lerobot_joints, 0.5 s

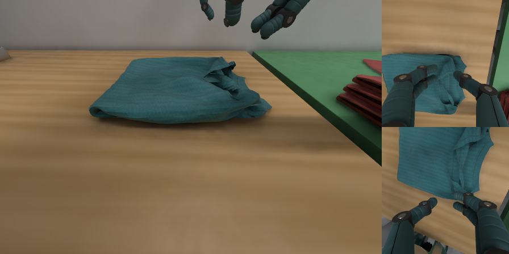R joints 82 52 -39 128 85 -100 162, 396 -73 151, 10 25 -96, 28 -93 -21, 30, tips 0 -24 145, 12 22 146, -12 23 147. L joints 117 18 -71 50 -94 92 -35, 597 -69 151, 11 0 -99, -4 -100 -1, 30, tips 0 24 146, 12 -23 146, -12 -24 147. Torso joints 422. Base. Head 0 42. Camera 185 0 160, 74 0 -67, 0 -100 0
{"right_j1.pos": 82.3, "right_j2.pos": 51.7, "right_j3.pos": -38.6, "right_j4.pos": 128.2, "right_j5.pos": 85.4, "right_j6.pos": -99.9, "right_j7.pos": 162.1, "right_grip.pos": 24, "right_thumb_x.pos": 0.0, "right_thumb_y.pos": -24.4, "right_thumb_z.pos": 145.3, "right_index_x.pos": 11.5, "right_index_y.pos": 22.3, "right_index_z.pos": 146.2, "right_middle_x.pos": -11.5, "right_middle_y.pos": 22.6, "right_middle_z.pos": 146.5, "left_j1.pos": 116.7, "left_j2.pos": 17.7, "left_j3.pos": -71.0, "left_j4.pos": 50.4, "left_j5.pos": -94.0, "left_j6.pos": 91.9, "left_j7.pos": -34.9, "left_grip.pos": 24, "left_thumb_x.pos": 0.0, "left_thumb_y.pos": 24.3, "left_thumb_z.pos": 145.7, "left_index_x.pos": 11.5, "left_index_y.pos": -23.0, "left_index_z.pos": 146.3, "left_middle_x.pos": -11.5, "left_middle_y.pos": -23.6, "left_middle_z.pos": 146.6, "t1.pos": 421.5, "forward.pos": 0.0, "left.pos": 0.0, "turn_left.pos": 0.0, "pan.pos": 0.1, "tilt.pos": 42.0}

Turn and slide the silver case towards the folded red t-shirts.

{"right_j1.pos": 82.7, "right_j2.pos": 51.1, "right_j3.pos": -38.9, "right_j4.pos": 127.9, "right_j5.pos": 85.2, "right_j6.pos": -100.1, "right_j7.pos": 162.5, "right_grip.pos": 24, "right_thumb_x.pos": 0.0, "right_thumb_y.pos": -24.7, "right_thumb_z.pos": 145.3, "right_index_x.pos": 11.5, "right_index_y.pos": 21.9, "right_index_z.pos": 145.9, "right_middle_x.pos": -11.5, "right_middle_y.pos": 22.4, "right_middle_z.pos": 146.6, "left_j1.pos": 116.5, "left_j2.pos": 18.3, "left_j3.pos": -71.0, "left_j4.pos": 51.1, "left_j5.pos": -94.0, "left_j6.pos": 91.8, "left_j7.pos": -34.7, "left_grip.pos": 24, "left_thumb_x.pos": 0.0, "left_thumb_y.pos": 24.2, "left_thumb_z.pos": 145.7, "left_index_x.pos": 11.5, "left_index_y.pos": -22.8, "left_index_z.pos": 146.4, "left_middle_x.pos": -11.5, "left_middle_y.pos": -24.1, "left_middle_z.pos": 146.9, "t1.pos": 421.6, "forward.pos": 1.8, "left.pos": 16.1, "turn_left.pos": 3.5, "pan.pos": 0.1, "tilt.pos": 42.0}
